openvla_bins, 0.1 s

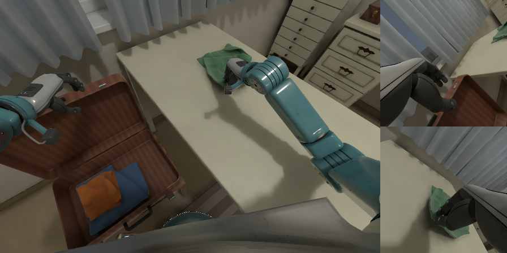R 140 -167 595, -8 27 96, -15 -95 26, 0, tips 15 38 125, 21 50 126, 4 47 124. L -317 -79 446, 2 7 100, -4 100 -7, 44, tips 15 -17 124, 21 -76 126, 4 -76 125. Base. Head -10 58. Camera 1279, 0 -53 -85

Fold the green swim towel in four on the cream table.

127 131 125 130 122 120 0 128 128 128 128 128 128 128 128 128 128 128 128 128 128 128 116 128 128 128 128 128 128 128 128 128 128 128 128 128 128
